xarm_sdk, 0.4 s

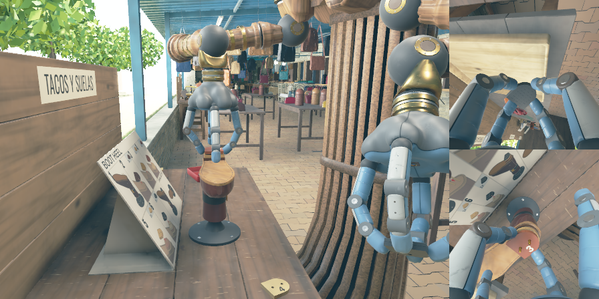R 565 63 247, 2 2 -100, -94 35 -1, 45, tips 0 -32 178, 121 0 175, 0 33 178, -116 0 177. L 540 621 230, 45 38 -81, -80 -23 -55, 44, tips 0 31 178, 30 0 177, 0 -33 178, -29 0 178. Camera 909 852 433, -42 -88 -22, -90 43 0
right.set_servo_cartesian([564.5, 63.1, 247.2, -179.6, 1.5, -110.6])
right.set_gripper_position(195)
right.move_thumb(0.0, -31.6, 178.2)
right.move_index(121.2, 0.0, 175.3)
right.move_middle(-0.3, 33.0, 178.5)
right.move_ring(-116.1, 0.0, 176.8)
left.set_servo_cartesian([540.2, 621.2, 229.7, -145.7, 11.4, -66.3])
left.set_gripper_position(191)
left.move_thumb(0.0, 30.8, 177.7)
left.move_index(29.8, -0.2, 177.5)
left.move_middle(-0.3, -32.8, 178.2)
left.move_ring(-29.0, -0.4, 177.7)

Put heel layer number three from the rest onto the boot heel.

right.set_servo_cartesian([564.9, 62.2, 246.6, -179.6, 1.5, -110.6])
right.set_gripper_position(189)
right.move_thumb(0.0, -40.5, 181.2)
right.move_index(129.2, 0.0, 170.3)
right.move_middle(0.4, 39.0, 181.5)
right.move_ring(-125.1, 0.0, 172.8)
left.set_servo_cartesian([540.3, 621.1, 229.8, -145.7, 11.4, -66.3])
left.set_gripper_position(128)
left.move_thumb(-1.0, 18.6, 172.2)
left.move_index(18.8, -3.2, 172.4)
left.move_middle(-0.6, -8.1, 165.5)
left.move_ring(-15.8, -2.0, 171.7)
